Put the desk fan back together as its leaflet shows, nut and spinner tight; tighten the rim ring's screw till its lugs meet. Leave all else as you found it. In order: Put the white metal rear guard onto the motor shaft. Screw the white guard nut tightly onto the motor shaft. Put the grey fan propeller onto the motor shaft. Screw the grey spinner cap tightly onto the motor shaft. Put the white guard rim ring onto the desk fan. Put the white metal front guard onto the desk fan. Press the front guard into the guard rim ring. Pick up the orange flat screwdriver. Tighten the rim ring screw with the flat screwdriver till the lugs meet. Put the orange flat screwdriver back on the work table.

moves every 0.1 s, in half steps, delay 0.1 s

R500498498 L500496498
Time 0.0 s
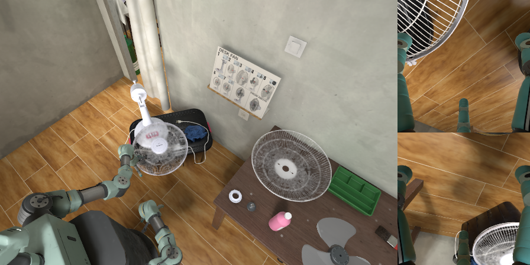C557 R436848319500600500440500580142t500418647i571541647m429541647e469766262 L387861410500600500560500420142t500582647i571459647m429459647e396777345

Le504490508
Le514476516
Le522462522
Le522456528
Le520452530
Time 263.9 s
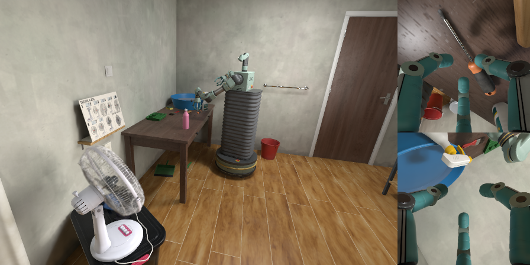C520 R561584972421555473461421452052t500466647i529517647m471517647e670578999 L496662903499600500409499542036t500526646i522487647m478487646e529611841

hold
L499520493500498500500
L498542490501496498500
L498558487
L496558491501496498500
L497550492
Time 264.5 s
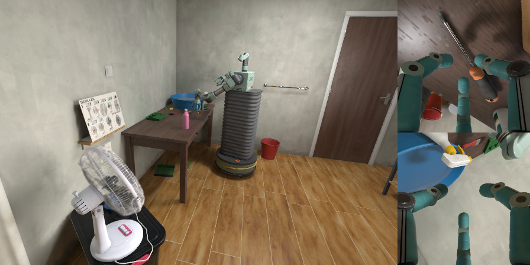C520 R561584972421555473461421452052t500466647i529517647m471517647e670578999 L496669902500600500409500541036t500526646i522487647m478487646e531614841

L500540496
L502524496
hold
hold
hold
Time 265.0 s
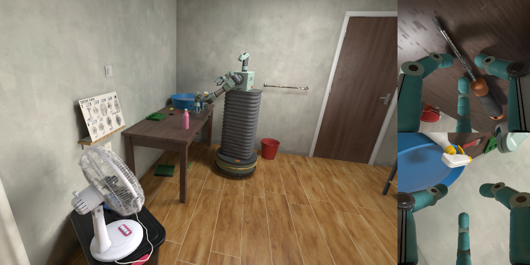C520 R561584972421555473461421452052t500466647i529517647m471517647e670578999 L496676902500600500408500540036t500526646i522487647m478487646e533615841

hold
L501498498
L501500498
L501502498
L501502498
L501502498
L503502499
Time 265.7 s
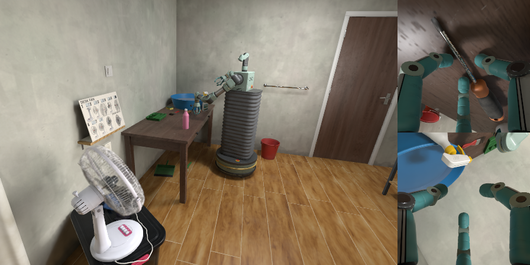C520 R561584972421555473461421452052t500466647i529517647m471517647e670578999 L496676902500600500408500540036t500526646i522487647m478487646e533616842

L503502499
L504502497
L502504496
hold
L501498498
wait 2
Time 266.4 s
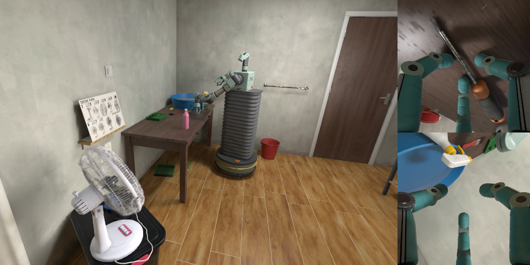C520 R561584972421555473461421452052t500466647i529517647m471517647e670579999 L496677902500600500408500540036t500526646i522488647m478487646e533616842

Li501499500
hold
L502498496
Lt500496500i496502500m504502500
hold
Lt500495500
Lt500496500i496502500m504502500
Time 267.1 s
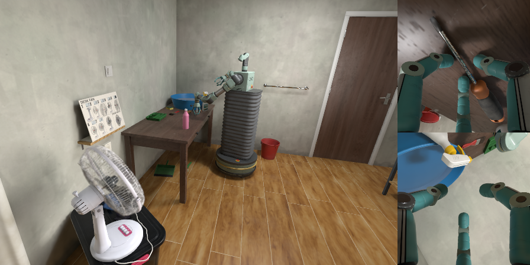C520 R561584972421555473461421452052t500466647i529517647m471517647e670579999 L496677902500600500408500540030t500523646i520488646m481489646e533616842

Lt500496500i496502500m504502500
Lt500496500i496502500m504502500
Lt500496500i496502500m504502500
Lt500496500i496502500m504502500
Lt500496500i496503500m504503500
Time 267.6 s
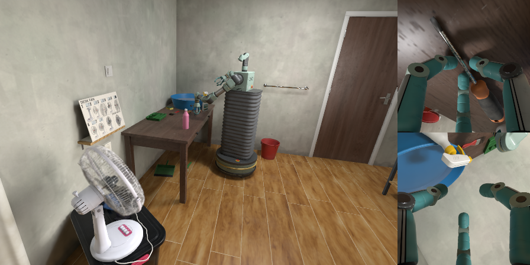C520 R561584972421555473461421452052t500466647i529517647m471517647e670579999 L496677902500600500408500540019t500517646i515491646m485491646e533616842

Lt500496500i496503500m504503500
Lt500496500i496503500m504503500
Lt500501500i496503500m504503500
Lt500501500i500500499m505503500
Li500500499m505503499
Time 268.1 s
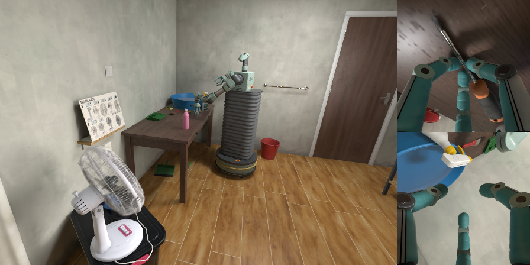C520 R561584972421555473461421452052t500466647i529517647m471517647e670579999 L496677902500600500408500540010t500514647i511494647m490494647e533616842

Lm506503500
Lt500492496i491505495m510506494
Lt500479488i476514483m524514481
Lt500469479i466520469m533520464
Lt500468477i466520466m534521462
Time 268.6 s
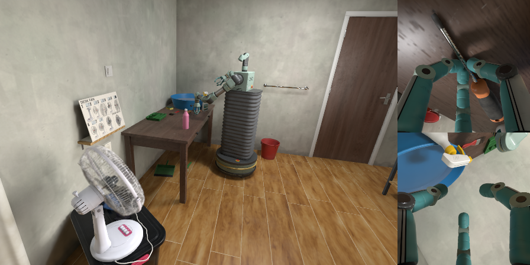C520 R561585972421555473461421452052t500466647i529517647m471517647e670579999 L496677902500600500408500540001t500513646i506496644m496496646e533616842

Li467519467
hold
hold
L501488498i468519468
L501478498
L501464498
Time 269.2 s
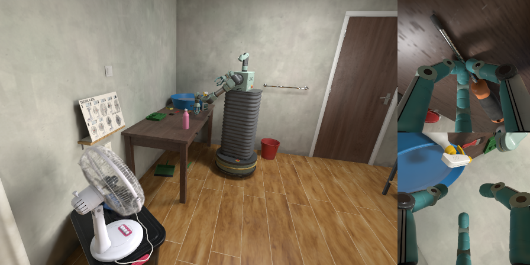C520 R561584972421555473461421452052t500466647i529517647m471517647e670578999 L496677902500600500408500540000t500512645i505497643m496497645e533615842

L501454498
L502446496
L501444498
L500456496
hold
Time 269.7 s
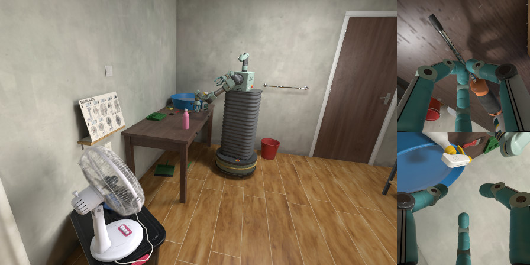C520 R561584972421555473461421452052t500466647i529517647m471517647e670578999 L496667902500600500408500540000t500512645i505497643m496497645e530613840

hold
hold
hold
R493494471496496498500 L508474493511500497500
R482492445493490496500 L514452487520502492500
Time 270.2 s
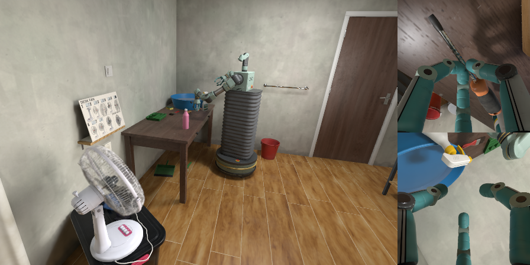C520 R561584972421555473461421452052t500466647i529517647m471517647e669579999 L496665902500600501408500540000t500512645i505497643m496497645e530612839

R473490422490486493500 L517434480526502489500
R471488417489486492500 L519428476530504486500
R471488417489486492500 L520430474531504485500
R470490419489486492500 L523432474533504484500
R470490419489484492500 L523442474533504484500e505506439
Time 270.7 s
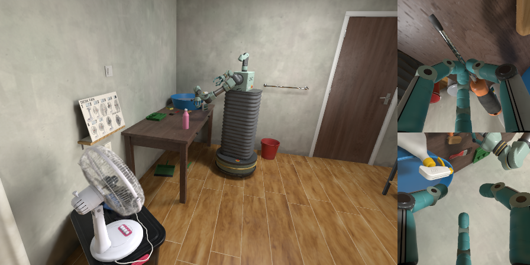C520 R555583955428557461462420454052t500466647i529517647m471517647e652583999 L500652898509597521409500542000t500512645i505497643m496497645e527611825

R469492418489484492500 L523450474535504485500
R468496420489484492500 L521460473536504483500
R466500419489486492500e407524478 L521464473536504483500
R465502421489488494500e410526473 L522468471536504483500
R462506421491488495500 L522470471536504483500
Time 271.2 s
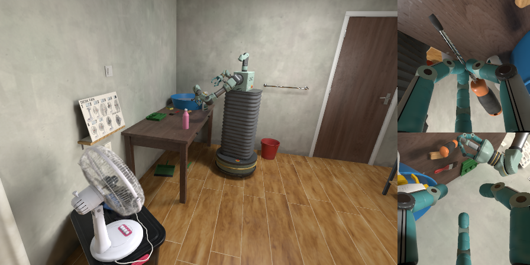C520 R548583939436557449462418457052t500466647i529517647m471517647e634586999 L505643894521587544410499544000t500512645i505497643m496497645e531614813

R460510425493490496500 L522472471536504483500
R460512427493490496500 L521472473536504483500
R459516428493490496500 L523470474537504486500
R459518428491490495500 L523470474537504486500
R457518427492490494500 L523470474535504485500
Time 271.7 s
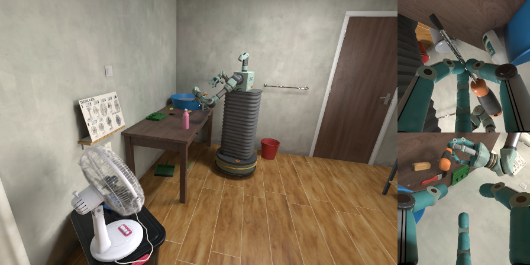C520 R540586923442556441462417459052t500466647i529517647m471517647e618590998 L509637889531570564411497546000t500512645i505497643m496497645e537619803

R457518427492492494500e430528449 L523472474536504483500e533524477
R456520429494492494500 L522472475536504483500e534526482
R460518434493492496500 L522474475535504485500
R473512452 L517480484526502489500
hold
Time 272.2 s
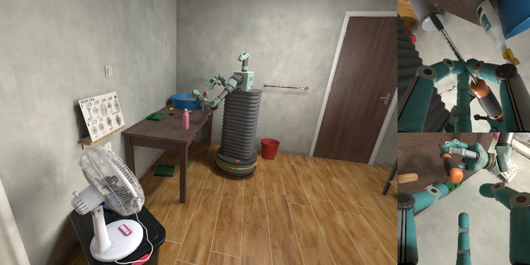C520 R531590909448555435461417460052t500466647i529517647m471517647e605595988 L513631884540549578412495548000t500512645i505497643m496497645e544623798

hold
hold
hold
L503496499
R503498499
R502500496
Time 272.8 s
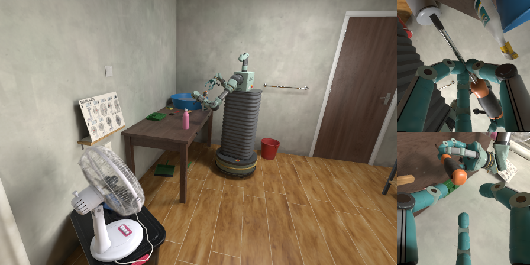C520 R530590908448555435461417461052t500466647i529517647m471517647e604596987 L514631884540546579412495548000t500512645i505497643m496497645e545624797

R492508485504500497500
R483520473507500495500
R475528462512500495500
R474532459511500497500
R477536466508500497500
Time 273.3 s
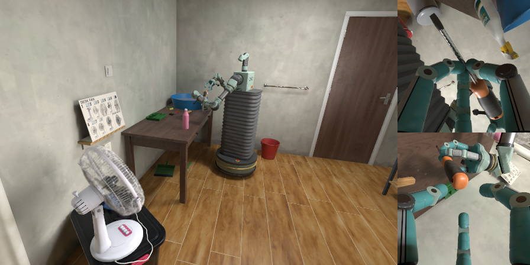C520 R527594904449559437459419457052t500466647i529517647m471517647e598596983 L514631884540546579412495548000t500512645i505497643m496497645e545624797

R483536473
R488538480
R490538481
R489540483e500536470
R489538483e500536470
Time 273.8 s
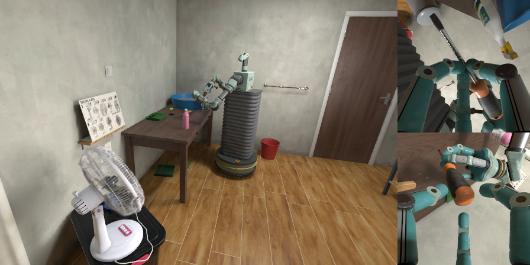C520 R523602898450561438459421455052t500466647i529517647m471517647e596601977 L514631884540546579412495548000t500512645i505497643m496497645e545624797

R495526488
R498512495
hold
hold
hold
hold
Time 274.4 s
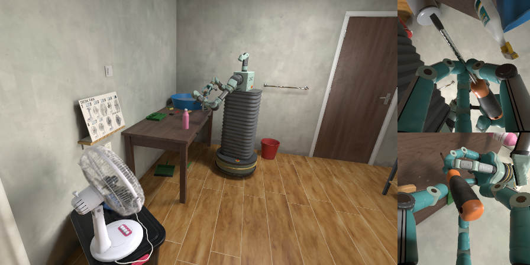C520 R522607896450561438459421455052t500466647i529517647m471517647e597604975 L514631884540546579412495548000t500512645i505497643m496497645e545624797

hold
R504496502
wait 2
Rt500505500i495498500m505497500
hold
Rt500505500i495497500m505497500
Rt500505500i495497500m505497500
Rt500505500i496497500m505497500
Rt500505500i495497500m505497500
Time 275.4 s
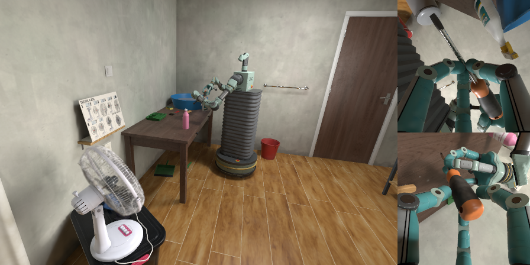C520 R522607897450561438459421455037t500473646i523513647m477513647e597604975 L514631884540546579412495548000t500512645i505497643m496497645e545624797

Rt500505500i495497500m505497500
Rt500505500i499500499m501500499
R504498500t500501500i498499499m503499499
Rt500512494i482490490m519490490
Rt500524487i467481478m533481478
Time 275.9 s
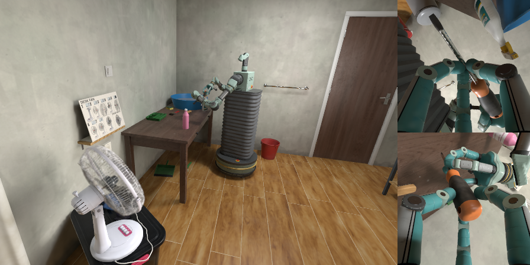C520 R522607896450561438459421455029t500479646i521512647m480511647e597604975 L514631884540546579412495548000t500512645i505497643m496497645e545624797

Rt500532479i459477466m541477465
Rt500531480m540478467
Rt500530481i460478467
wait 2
Lt500483490i482511486m520512484
Lt500499500i499500500m501500500
Lt500501500i501499500m499499500
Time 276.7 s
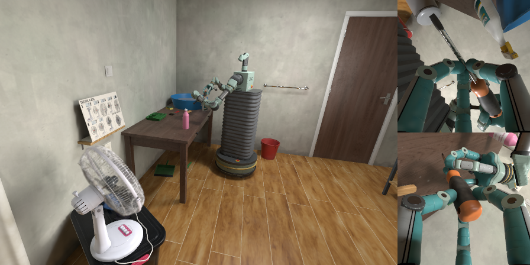C520 R522607896450561439458421455026t500481645i520511646m482510646e597604975 L514631884540546579412495548002t500513646i506496644m495496646e545624797

Lt500502500i502499500m498499500
Lt500503499i503499499m498499499
Lt500508500i507497501m490495500
Lt500518500i516492502m482491500
Ri459479467m539479467 Lt500523501i522487503m476487501
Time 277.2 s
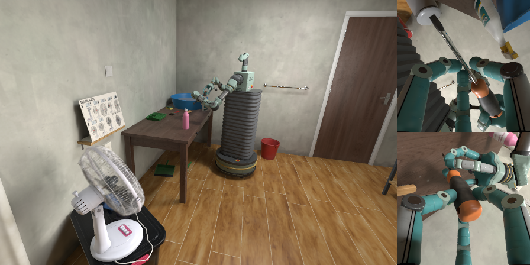C520 R522607896450561439459421455026t500481645i520510646m482510646e597604975 L514631883540546579412495548022t500524646i514492645m486491646e545624797

Lt500521501i522487502m477488501
Lt500511500
Li509495500
hold
hold
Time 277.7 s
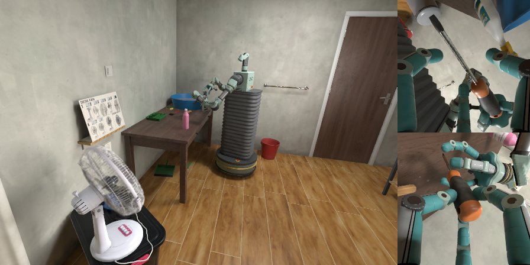C520 R522607896450561439459421455026t500481645i520511646m482510646e597604975 L514631884540546579412495548070t500543647i537478647m463479647e545624797

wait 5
L497492489
L486480470
L475466448
L469460438
R511478513505502491500 L465460438497498501500
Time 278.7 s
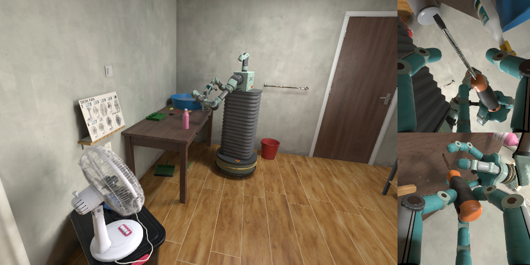C520 R522607897450561439459421455026t500481645i520511646m482510646e597604975 L511628878540546579412495548070t500543647i537478647m463479647e543620792

R526448532513504475500 L458468446494492499500
R538420552523506460500i458480467m540480467 L453476460489482499500
R547408561530510452500 L450488474485472499500
R549408562532516452500 L451496486481466501500
R548416559535522455500 L450500492479462500500
